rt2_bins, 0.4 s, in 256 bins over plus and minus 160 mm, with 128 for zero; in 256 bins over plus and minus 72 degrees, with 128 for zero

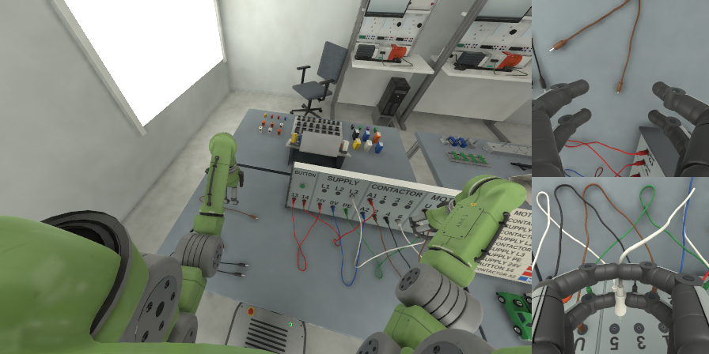R 483 -451 1054, 0 0 -100, 0 100 0, 0, tips 19 -7 129, 18 4 128, -18 11 131, -18 -12 132. L 483 249 1055, 0 0 -100, 99 12 0, 68, tips 18 42 144, 18 -42 144, -18 -42 144, -18 42 144. Base. Head 14 50. Camera 109 19 1663, 62 16 -77, 25 -97 0

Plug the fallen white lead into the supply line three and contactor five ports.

0 128 128 128 128 128 128 255 128 128 128 128 128 128 128 128 128 128 128 128 128 128 128 128 128 128 118 128 128 128 128 128 128 128 128 128 128 128 128 135 117 128 128 128
